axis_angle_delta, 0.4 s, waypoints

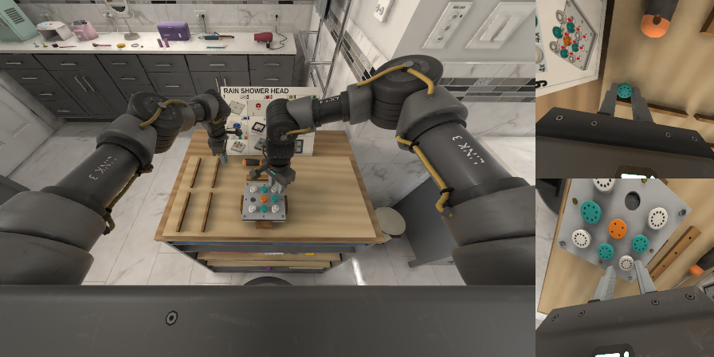R 482 -32 102, 0 0 -100, 71 70 0, 35. L 677 200 41, 0 0 -100, -100 -1 0, 25. Base. Head 0 54. Camera 125 1 653, 58 0 -81, 0 -100 0

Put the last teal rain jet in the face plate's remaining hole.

right position: -0.3 -10.8 2.5; rotation: 0.51 0.75 0.42 0.2
left position: -8.6 -5.3 4.9; rotation: -0.01 0.00 1.00 15.7; gripper: 1.9
base: 0.0 0.0 0.0
